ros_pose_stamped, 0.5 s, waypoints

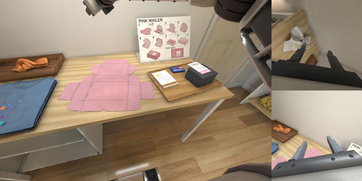R 687 25 1169, 90 31 -31, 42 -79 44, 68. L 425 760 1005, 53 65 -55, 39 39 83, 74. Base. Head -13 46. Camera 119 -18 1229, 68 -15 -72, -22 -98 0
right_pose: {position: {x: 0.6873, y: 0.0249, z: 1.1692}, orientation: {x: 0.744, y: 0.320, z: 0.585, w: 0.044}}
right_gripper: {position: 0.0680}
left_pose: {position: {x: 0.4248, y: 0.7603, z: 1.0051}, orientation: {x: 0.319, y: 0.820, z: 0.453, w: 0.145}}
left_gripper: {position: 0.0740}
base: {forward: 0.0000, left: 0.0000, turn_left: 0.000}
head: {pan: -0.219, tilt: 0.798}

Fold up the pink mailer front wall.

right_pose: {position: {x: 0.6792, y: 0.0620, z: 1.2173}, orientation: {x: 0.376, y: 0.568, z: 0.702, w: 0.208}}
right_gripper: {position: 0.0540}
left_pose: {position: {x: 0.5504, y: 0.6979, z: 1.0577}, orientation: {x: 0.495, y: 0.588, z: 0.609, w: 0.194}}
left_gripper: {position: 0.0640}
